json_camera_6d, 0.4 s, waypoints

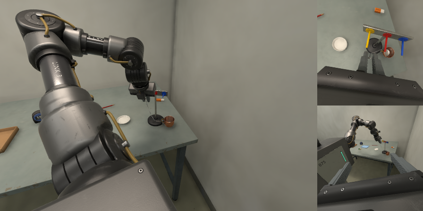R 374 108 84, -72 -24 65, 66 -50 56, 110. L -62 -32 718, 9 43 90, 99 9 -14, 13. Camera 576, 0 -82 -57
{"right": {"position": [0.374, 0.108, 0.084], "rotation": [-0.195, -0.833, -0.517, 0.665, -0.500, 0.555], "gripper": 0.110}, "left": {"position": [-0.062, -0.032, 0.718], "rotation": [0.143, -0.896, 0.420, 0.986, 0.092, -0.139], "gripper": 0.013}}

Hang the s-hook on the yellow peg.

{"right": {"position": [0.374, 0.109, 0.084], "rotation": [-0.195, -0.833, -0.517, 0.665, -0.500, 0.555], "gripper": 0.110}, "left": {"position": [-0.073, -0.039, 0.732], "rotation": [0.143, -0.896, 0.420, 0.986, 0.094, -0.135], "gripper": 0.009}}
